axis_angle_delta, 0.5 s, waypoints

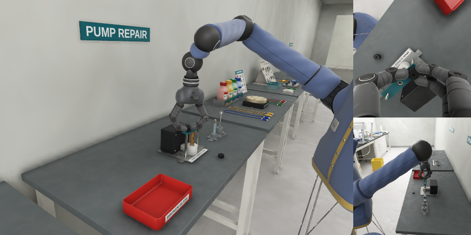R 733 76 950, 0 0 -100, 95 31 0, 13, tips 0 -19 158, 15 16 160, -15 17 160. Camera 622 958 1289, 17 -94 -31, -98 -19 4

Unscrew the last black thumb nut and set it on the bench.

position: 0.1 -0.2 0.1; rotation: 0.00 0.00 1.00 45.5; gripper: 0.0; thumb: 0.0 1.8 -1.1; index: 0.0 -1.5 -0.9; middle: 0.0 -1.6 -0.9
